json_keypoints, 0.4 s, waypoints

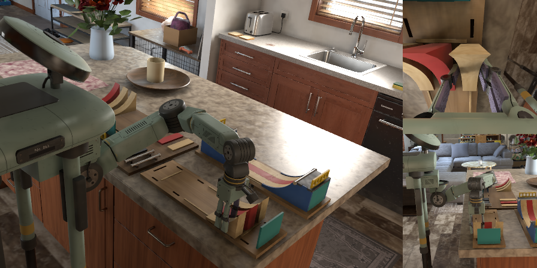R 425 -445 44, 0 0 -100, -100 10 0, 42. Base. Camera -447 -928 837, 73 51 -46, 62 -78 10
{"arm": {"points": [424.2, -444.8, 163.5, 455.8, -448.2, 43.7, 393.7, -442.1, 43.4]}, "base": [0.0, 0.0, 0.000]}

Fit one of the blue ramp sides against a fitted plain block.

{"arm": {"points": [424.7, -440.2, 218.3, 456.2, -443.7, 98.4, 394.1, -437.6, 98.2]}, "base": [0.0, 0.1, 0.000]}
